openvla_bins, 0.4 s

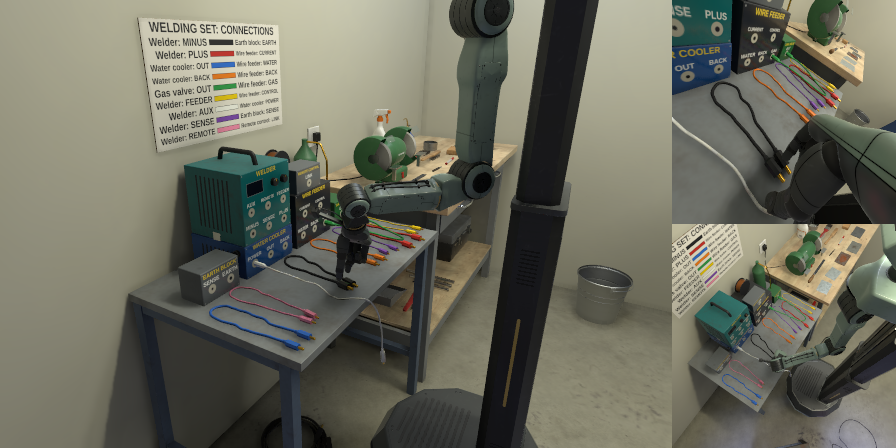R 24 134 1318, -19 95 25, 34 -17 93, 35, tips 20 19 149, 20 93 150, 8 53 90, -13 48 80. Base. Camera 1480, 0 -93 -37

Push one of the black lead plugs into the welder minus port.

122 146 139 128 128 128 79 128 128 128 128 128 128 128 128 128 128 128 128 128 128 128
